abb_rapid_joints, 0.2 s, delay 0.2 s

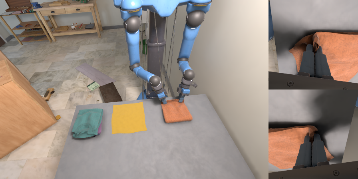R joints -24 -6 117 15 -91 -65, 404 -8 829, 19 37 -91, -98 0 -21, 6. L joints -14 -10 124 5 -97 -76, 406 113 838, 26 -16 -95, 96 -1 26, 6. Torso joints 655. Base. Camera 991 -236 1643, -68 -1 -73, 6 100 -6
T_ROB_R: MoveAbsJ [-23.9,-6.3,117.0,15.3,-90.9,-65.2], vmax, fine, tool0;
T_ROB_R: g_MoveTo 6.4;
T_ROB_L: MoveAbsJ [-14.0,-10.4,124.3,5.2,-96.9,-76.1], vmax, fine, tool0;
T_ROB_L: g_MoveTo 6.0;
Set_torso [654.9];
Set_base [0.0,0.0,0.0];

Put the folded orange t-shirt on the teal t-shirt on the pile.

T_ROB_R: g_MoveTo 6.6;
T_ROB_L: MoveAbsJ [-16.1,-10.9,125.2,2.3,-97.1,-74.1], vmax, fine, tool0;
T_ROB_L: g_MoveTo 56.5;
